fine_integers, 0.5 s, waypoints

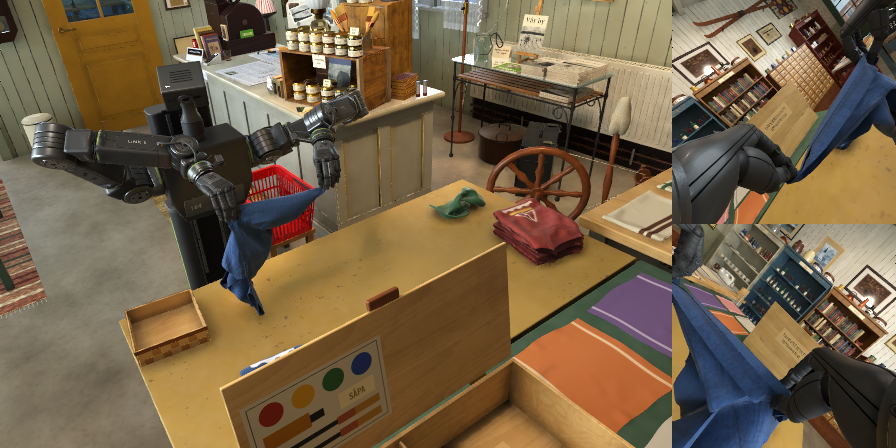R 499 -54 300, 38 9 -92, 89 23 39, 0, tips 14 32 104, 18 44 106, 3 40 106, -10 38 102, -23 40 92. L 499 191 300, 35 -17 -92, -83 40 -39, 0, tips 10 -41 102, 18 -39 104, 3 -43 106, -11 -38 102, -23 -40 92. Base. Camera 1544 -347 888, -75 41 -52, 51 86 -8
49912,-5364,29967,17516,22592,4504,0,1397,3248,10412,1808,4385,10603,321,3986,10637,-1009,3778,10200,-2324,3979,9201,49883,19106,30047,-15423,24435,-4945,0,1025,-4054,10239,1789,-3901,10431,339,-4279,10573,-1051,-3850,10244,-2303,-4014,9210,0,0,0

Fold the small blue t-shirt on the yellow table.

49974,-5382,30111,17524,22593,4528,0,1934,7048,7904,1465,1770,9229,519,2618,9727,-1009,3835,10198,-2335,4016,9198,49954,19080,30279,-15365,24412,-5028,0,1921,-7365,7798,1514,-1934,9230,490,-3018,9855,-1048,-3905,10221,-2303,-4009,9210,1,5,0
